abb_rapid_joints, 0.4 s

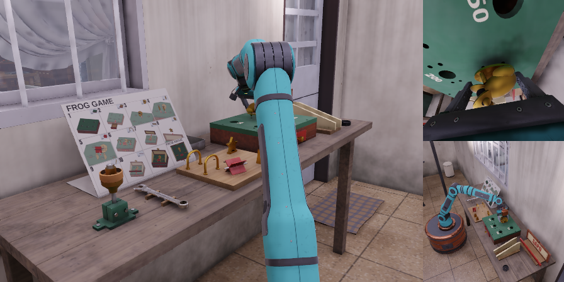R joints -11 26 73 -27 60 56, 995 93 918, 43 -31 -85, 58 82 -1, 92. Base. Camera -584 81 1224, 95 13 -28, 13 -99 -3
MoveAbsJ [-11.0,25.9,73.1,-26.6,60.3,55.5], vmax, fine, tool0;
g_MoveTo 91.5;
Set_base [0.0,0.0,0.0];

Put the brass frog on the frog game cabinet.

MoveAbsJ [-11.1,25.9,73.9,-26.8,59.5,56.0], vmax, fine, tool0;
g_MoveTo 81.5;
Set_base [0.2,0.0,0.0];
